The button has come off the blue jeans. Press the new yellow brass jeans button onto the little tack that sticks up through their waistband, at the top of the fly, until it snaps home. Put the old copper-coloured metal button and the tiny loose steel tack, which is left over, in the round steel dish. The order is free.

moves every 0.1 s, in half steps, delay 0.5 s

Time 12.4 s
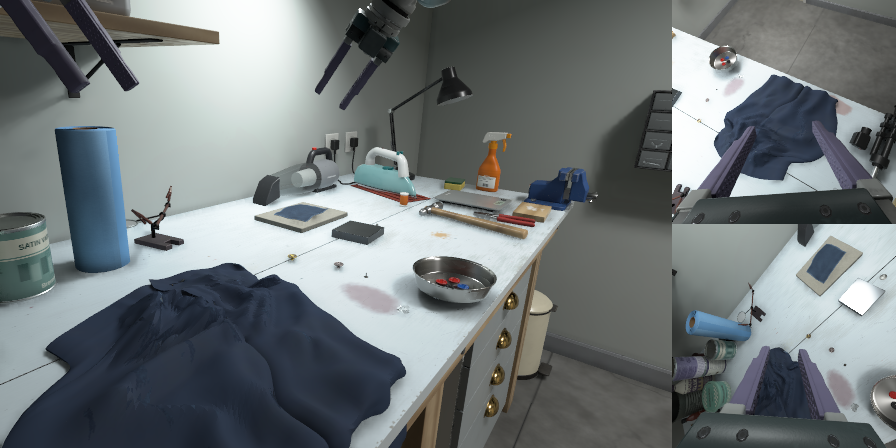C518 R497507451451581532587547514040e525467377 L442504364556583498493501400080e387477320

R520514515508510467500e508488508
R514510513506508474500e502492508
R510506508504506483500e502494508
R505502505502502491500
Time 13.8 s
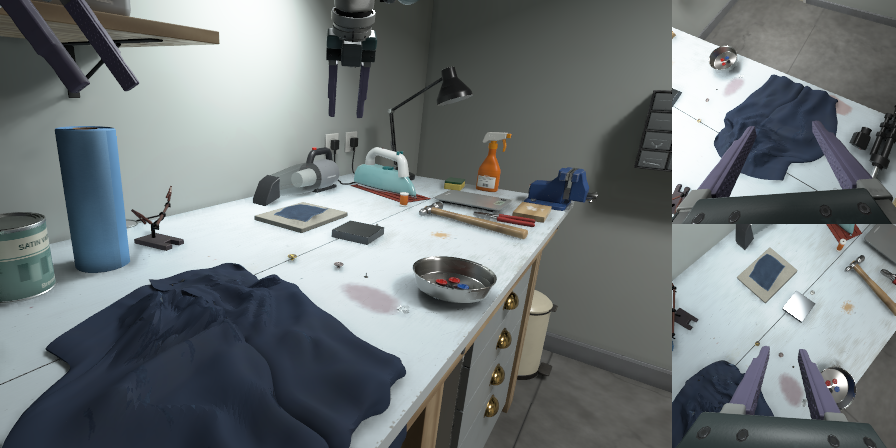C518 R505514457498590544600500503040e524465379 L442504364556583498493501400080e387477320

R500558500e498550499 L500560500e500548494
R500556500e500548498 L500554500e501548498
R500550500e500548500 L500550500e500546498
R500548500e500548500 L500548500e500548500
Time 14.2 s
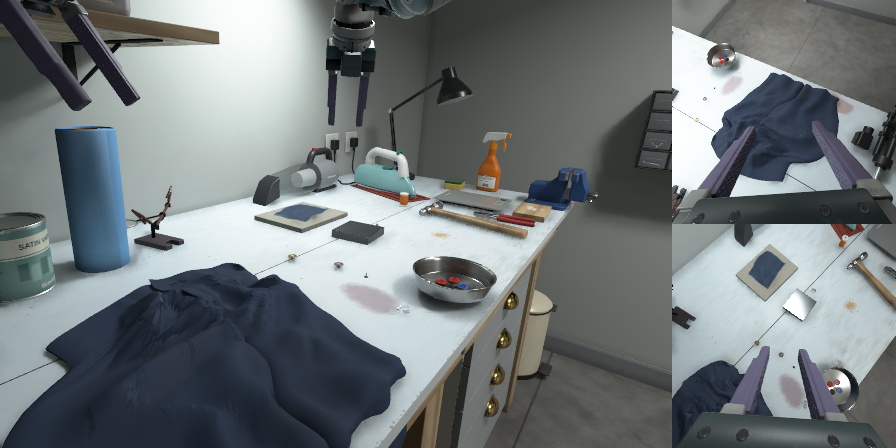C518 R504519457498590544600500503040e524470379 L442509364556583497493501400080e387482320

R500548500e500548500 L500550500e500548500
R500544500e500546500 L500544500e500548502
R500546500e500546500 L500546500e500546502
R500544500e500546500 L500544500e500546502
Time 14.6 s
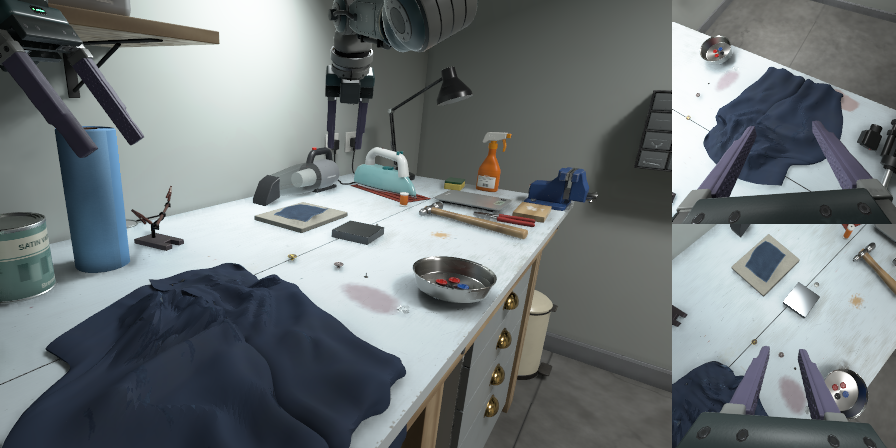C518 R505529457498590543600500503040e523480379 L442520364556583497493501400080e387491319

R500548500e500546500 L500546500e500546500
R500546500e500548500 L500546500e500546500
R500550500e500548500 L500548500e500546500
R500546500e500546500 L500546500e500546500
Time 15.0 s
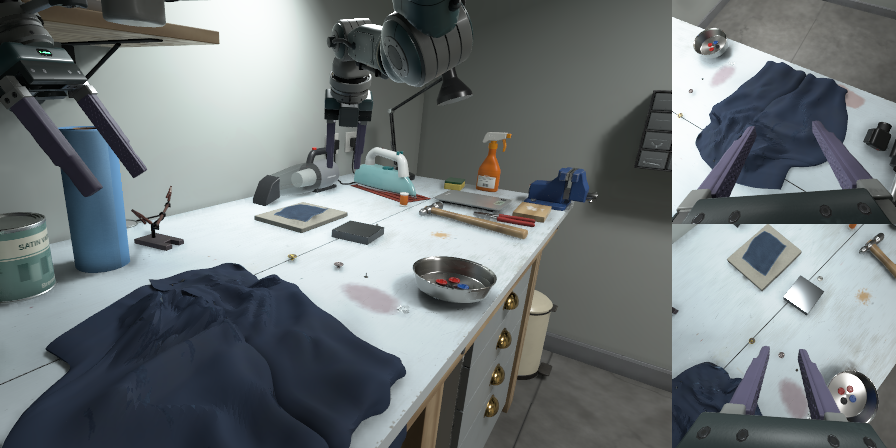C518 R504539457498590543600500503040e523489379 L442529364556583497493501400080e387500319

R500544500e500546500 L500544500e500546502
R500544500e500546500 L500546500e500546502
R500546500e500546500 L500546500e500546500
R498546500e500546500 L500546500e500546500
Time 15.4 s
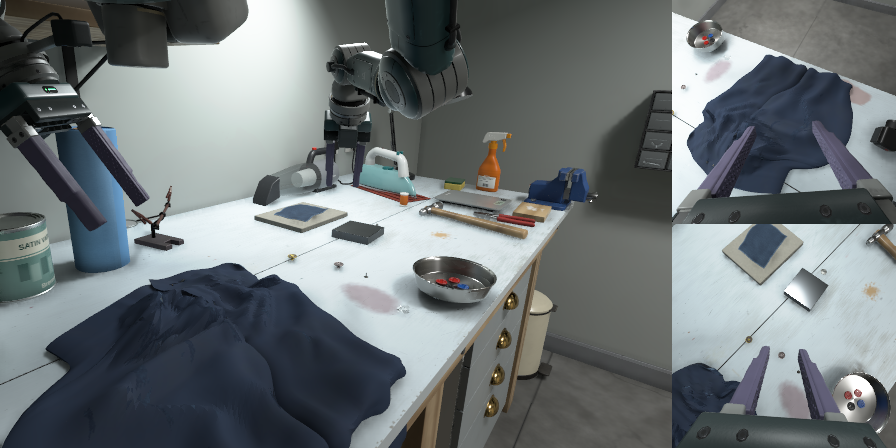C518 R505548457498590543600500503040e523498379 L442538364556583498493501400080e387509319

R500546500e500546500 L500546500e500546500
R500546500e500546500 L500546500e500546500
R500544500e502546500 L500544500e500546502
R500546500e500546500 L500546500e500546500
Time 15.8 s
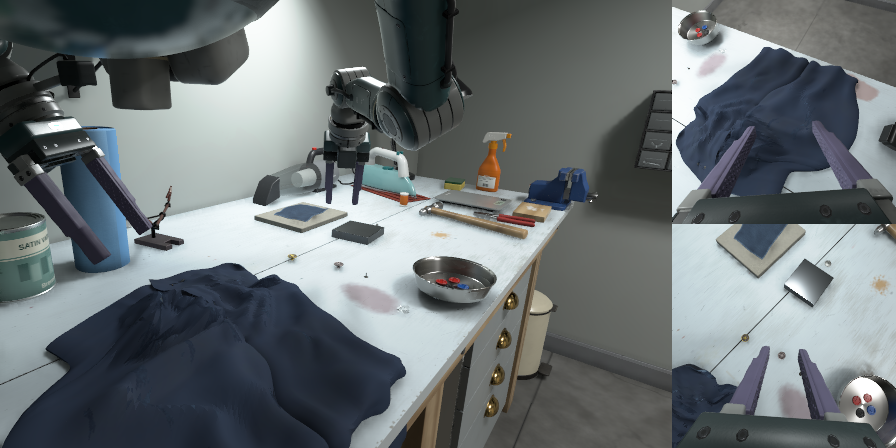C518 R505556457498590544600500503040e523507379 L442547364556583497493501400080e387518319

R502498500 L502500500
hold
hold
hold
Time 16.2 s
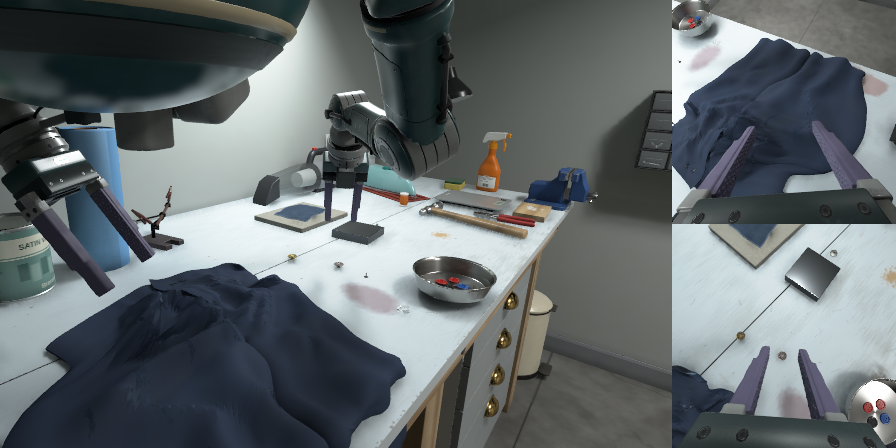C518 R505565457498590544600500503040e523516379 L442556364556583498493501400080e387527319

hold
hold
R502498500 L502496500
R502494500e500494500 L502492500e500494502
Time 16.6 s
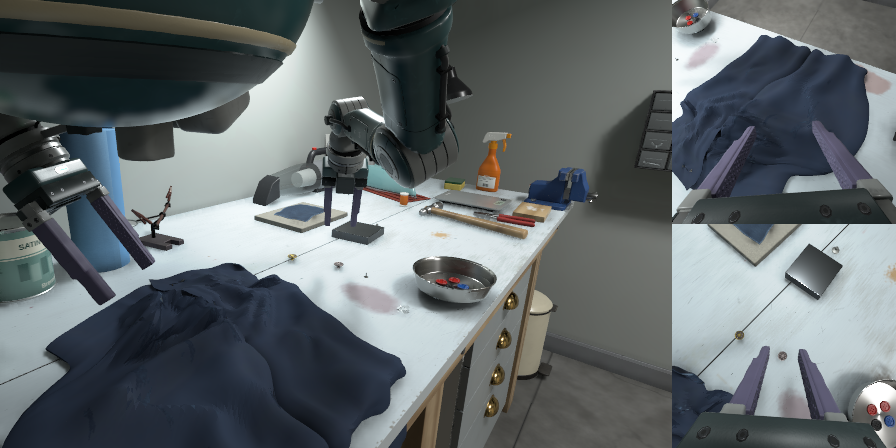C518 R504567457498590544600501503040e523517379 L442557364556583498493502400080e387528319

R502492500e500492500 L502492500e500492500
R500494500
hold
L500500500
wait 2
R500508500
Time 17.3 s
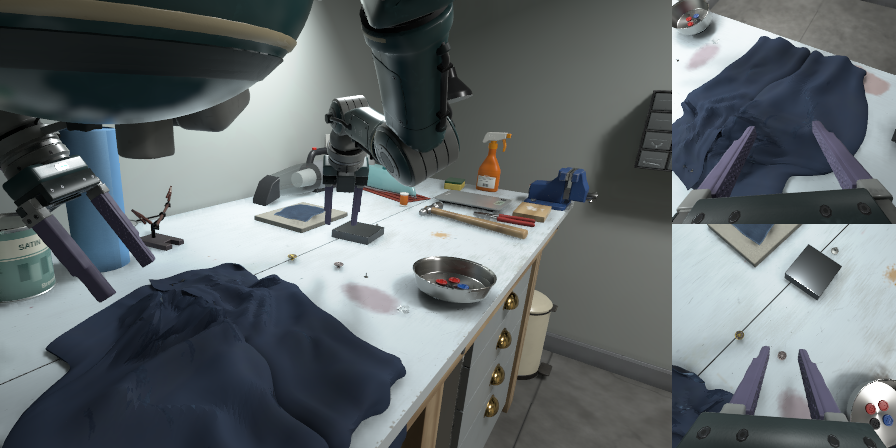C518 R505566457498590544600500503040e524516379 L443556364556583498493502400080e387528319

R500518500e504498499
R500536500e506498499
R500546500502500500500e508498500
R500556500e504500499
R500560498502500500500e500498500
R500558498502500500500e495498503
